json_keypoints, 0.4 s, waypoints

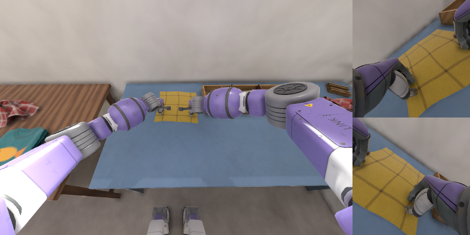R 577 -93 18, 0 0 -100, 100 -6 0, 15, tips 15 32 124, 21 62 125, 4 62 126, -13 62 122. L 588 95 19, 0 0 -100, -100 5 0, 15, tips 15 -32 124, 21 -62 125, 4 -62 125, -13 -62 122. Base. Head 0 54. Camera 122 0 600, 59 0 -81, 0 -100 0
{"right": {"points": [576.9, -92.8, 138.1, 559.5, -91.8, 18.1, 594.6, -93.8, 18.1], "thumb": [15.2, 31.9, 124.0], "index": [21.2, 61.9, 125.4], "middle": [4.1, 62.2, 125.6], "ring": [-12.6, 62.2, 121.6]}, "left": {"points": [588.1, 95.0, 138.6, 570.4, 96.0, 18.6, 605.3, 94.2, 18.5], "thumb": [15.2, -31.6, 124.3], "index": [20.8, -61.7, 125.2], "middle": [3.8, -61.5, 125.5], "ring": [-12.8, -62.5, 121.9]}, "base": [0.0, 0.0, 0.000], "head": [-0.001, 0.943]}

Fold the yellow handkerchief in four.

{"right": {"points": [576.8, -92.8, 136.1, 559.2, -91.8, 16.1, 594.7, -93.7, 16.1], "thumb": [15.3, 31.4, 124.1], "index": [21.2, 62.2, 124.8], "middle": [4.1, 62.1, 125.7], "ring": [-12.6, 62.2, 121.7]}, "left": {"points": [587.9, 95.1, 136.7, 570.4, 96.1, 16.8, 605.2, 94.3, 16.7], "thumb": [15.2, -31.6, 125.1], "index": [20.9, -61.4, 125.6], "middle": [3.7, -62.2, 124.6], "ring": [-12.8, -62.4, 121.9]}, "base": [0.0, -0.2, 0.000], "head": [-0.002, 0.942]}
